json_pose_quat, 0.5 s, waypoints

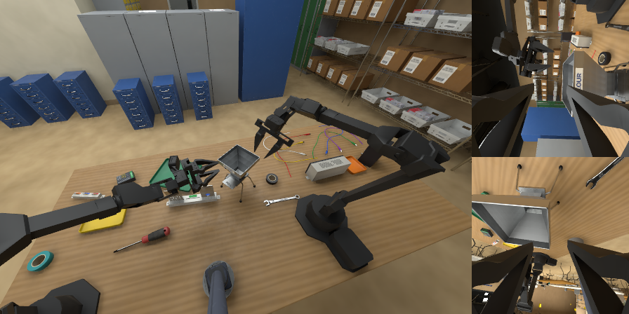R 284 -262 254, -16 59 -79, -84 -50 -20, 44. L 281 -84 247, 18 -98 1, 3 0 -100, 42. Camera -84 -28 670, 65 -24 -72, -34 -94 0
{"right": {"position": [0.284, -0.262, 0.254], "rotation": [0.234, -0.838, 0.440, 0.221], "gripper": 0.044}, "left": {"position": [0.281, -0.084, 0.247], "rotation": [0.075, -0.055, 0.702, -0.706], "gripper": 0.042}}

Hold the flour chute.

{"right": {"position": [0.283, -0.256, 0.245], "rotation": [0.232, -0.837, 0.447, 0.214], "gripper": 0.037}, "left": {"position": [0.282, -0.085, 0.247]}}
